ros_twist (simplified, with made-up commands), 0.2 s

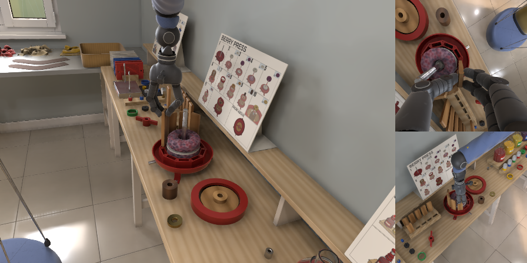R 712 -201 998, -2 1 -100, -73 68 2, 6, tips 0 -16 176, 15 14 178, -15 13 178. Base. Camera 306 -1027 1452, 48 72 -50, 85 -52 8

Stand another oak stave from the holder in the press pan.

twist: {linear: {x: 0.000, y: 0.003, z: -0.062}, angular: {x: 0.00, y: 0.00, z: 0.00}}
gripper: {position: 0.000}
thumb: {thumb_x: 0.000, thumb_y: 0.000, thumb_z: 0.000}
index: {index_x: 0.000, index_y: 0.000, index_z: 0.000}
middle: {middle_x: 0.000, middle_y: 0.000, middle_z: 0.000}
cmd_vel: {linear: {x: 0.000, y: 0.000}, angular: {z: 0.00}}
